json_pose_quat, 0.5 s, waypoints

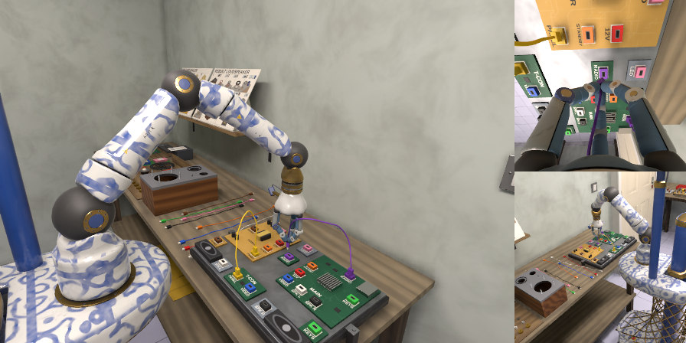R 549 -99 126, 0 0 -100, 84 -54 0, 2, tips 0 -9 147, 9 5 147, -6 4 146. Base. Camera 17 -637 588, 57 75 -33, 80 -60 2
{"arm": {"position": [0.549, -0.099, 0.126], "rotation": [0.000, -0.876, -0.482, -0.002], "gripper": 0.002, "thumb": [0.000, -0.009, 0.147], "index": [0.009, 0.005, 0.147], "middle": [-0.006, 0.004, 0.146]}, "base": [0.000, 0.000, 0.000]}

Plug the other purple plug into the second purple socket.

{"arm": {"position": [0.548, -0.100, 0.122], "rotation": [-0.003, -0.665, -0.746, -0.004], "gripper": 0.000, "thumb": [0.000, -0.008, 0.146], "index": [0.008, 0.005, 0.147], "middle": [-0.005, 0.003, 0.145]}}
